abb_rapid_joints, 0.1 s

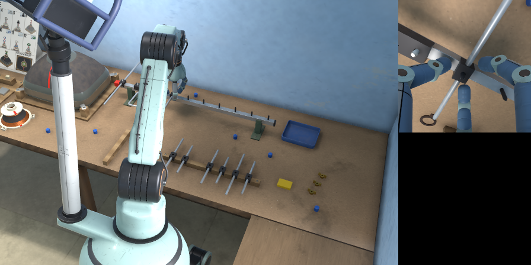R joints -17 29 81 -1 57 106, 535 170 813, 1 5 -100, 1 -100 -5, 39, tips 0 -27 146, 24 14 147, -24 14 147. Torso joints 110. Base. Camera -751 -471 1915, 68 28 -68, 38 -92 0
MoveAbsJ [-16.5,28.7,81.2,-1.0,56.7,105.9], vmax, fine, tool0;
g_MoveTo 38.8;
Set_thumb [0.0,-27.4,146.3];
Set_index [23.7,13.8,146.9];
Set_middle [-23.7,13.6,146.6];
Set_torso [110.3];
Set_base [0.0,0.0,0.0];

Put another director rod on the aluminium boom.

MoveAbsJ [-16.5,28.5,81.1,-1.0,57.0,105.9], vmax, fine, tool0;
g_MoveTo 38.7;
Set_thumb [0.0,-27.6,146.2];
Set_index [23.3,13.7,147.0];
Set_middle [-23.3,13.7,146.6];
Set_base [0.0,-0.1,0.0];
